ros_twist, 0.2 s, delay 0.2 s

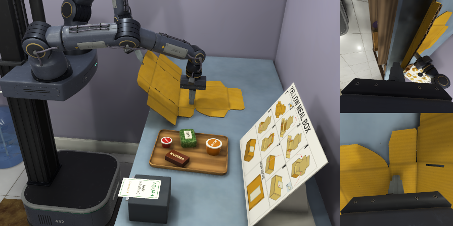R 640 -38 816, -2 0 -100, -100 -4 2, 0. L 399 86 938, 50 -49 -72, 86 15 49, 0. Base. Camera 684 -1390 1593, -9 84 -53, 99 11 2

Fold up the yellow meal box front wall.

right_twist: {linear: {x: 0.000, y: 0.000, z: 0.000}, angular: {x: 0.00, y: 0.00, z: 0.00}}
right_gripper: {position: 0.000}
left_twist: {linear: {x: 0.178, y: 0.007, z: 0.124}, angular: {x: 0.02, y: -0.36, z: 0.00}}
left_gripper: {position: 0.000}
cmd_vel: {linear: {x: 0.000, y: 0.000}, angular: {z: 0.00}}
